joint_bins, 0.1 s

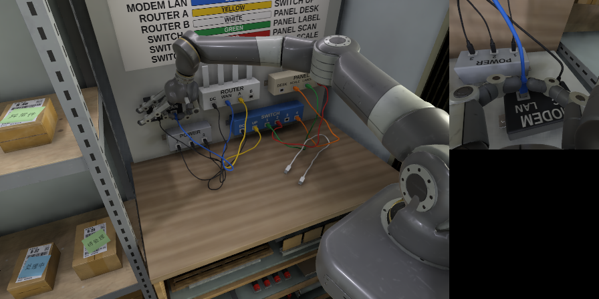R joints 30 81 85 69 -109 80 -57, 836 107 218, 34 15 -93, 22 95 24, 7, tips 0 -16 158, 30 124 158, 0 14 159, -30 122 159. Torso joints 883. Base. Camera 3 438 711, 68 -44 -59, -56 -82 -4

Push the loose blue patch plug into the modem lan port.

133 127 126 142 115 118 148 0 128 128 128 128 128 128 128 128 128 128 130 126 128 128 128 128
